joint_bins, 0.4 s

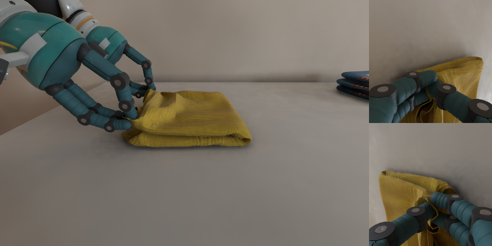R joints 136 -7 -108 59 115 -105 -6, 394 87 849, 6 -67 -74, 1 74 -67, 0, tips 0 -3 146, 12 8 147, -12 7 147. L joints 88 68 -66 99 -67 49 -50, 546 87 849, 8 -68 -73, 0 -73 68, 0, tips 0 4 145, 12 -1 146, -12 -8 146. Torso joints 394. Base. Head 0 29. Camera 188 0 946, 88 0 -48, 0 -100 0

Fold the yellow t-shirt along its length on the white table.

124 121 126 119 127 123 125 0 128 128 128 128 128 128 128 128 128 123 126 130 124 133 128 119 0 128 128 128 128 128 128 128 128 128 128 128 128 128 128 128
